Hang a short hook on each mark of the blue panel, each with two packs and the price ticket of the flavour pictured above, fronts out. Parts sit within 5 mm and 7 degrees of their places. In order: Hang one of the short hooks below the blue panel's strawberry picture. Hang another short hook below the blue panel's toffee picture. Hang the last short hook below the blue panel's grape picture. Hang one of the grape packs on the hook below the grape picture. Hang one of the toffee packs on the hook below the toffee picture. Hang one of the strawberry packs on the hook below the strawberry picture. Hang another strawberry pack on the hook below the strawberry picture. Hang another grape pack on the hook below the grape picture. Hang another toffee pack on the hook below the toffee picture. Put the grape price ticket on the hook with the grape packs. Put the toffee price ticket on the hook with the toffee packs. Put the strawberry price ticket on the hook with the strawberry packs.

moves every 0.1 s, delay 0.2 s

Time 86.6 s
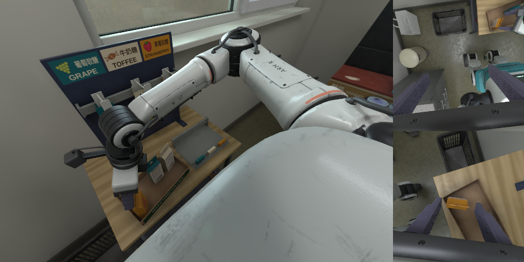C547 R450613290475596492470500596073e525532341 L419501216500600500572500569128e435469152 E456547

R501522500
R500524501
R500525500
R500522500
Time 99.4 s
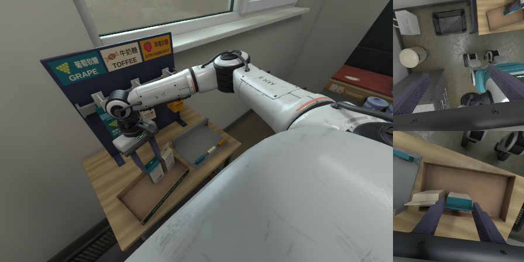C547 R458625322511599492441500420061e523542340 L419501216500600500572500569128e435469151 E456547

R500500500500500500497
hold
hold
hold
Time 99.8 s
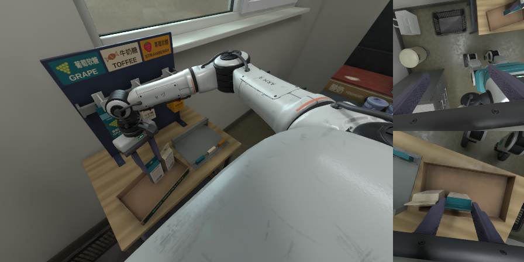C547 R458625322511599492441500420055e523542340 L419501216500600500572500569128e435469151 E456547

R500500500500500500497
R500500500500500500496
R500500500500500500508
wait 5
R500492500
R500483500
R500479500
R500478499
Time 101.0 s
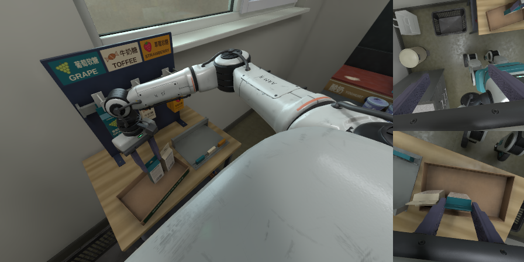C547 R458622322511599492441500420055e523541340 L419501216500600500572500569128e435469151 E456547

R500475499
R500470500e501484500
R500462500e501479500
R500455500e500476499
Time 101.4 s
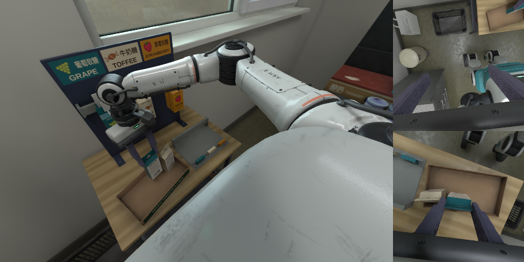C547 R458611322511599492441500419055e524535340 L419501216500600500572500569128e435469151 E456547

R500453500
R501455500500501500500
R500460499500509500500
R499465498500520499500
